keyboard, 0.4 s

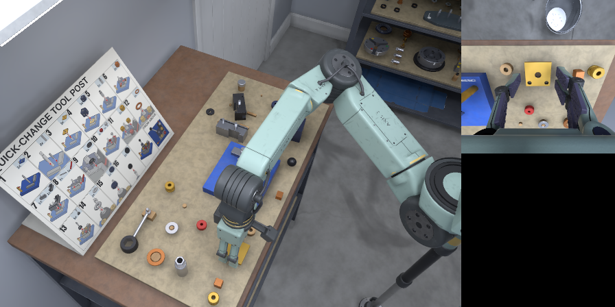R 23 850 369, 0 100 -1, -44 0 -90, 64. Base. Camera 906, 1 80 60, 100 -1 0

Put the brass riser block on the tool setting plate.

> a1 f12
